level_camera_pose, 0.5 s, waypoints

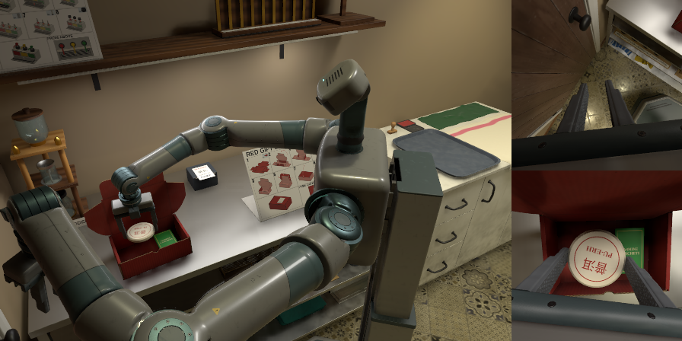R -441 887 1053, -7 97 22, 94 -1 34, 97. L -447 632 538, -24 97 10, 38 0 93, 30. Base. Camera 1871, -1 52 85, 100 3 0
R390722513493597522594499534097 L388658385476597510538500593030 B500500500

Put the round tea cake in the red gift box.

R385742511492597523594500534095 L388658385476597509538500593030
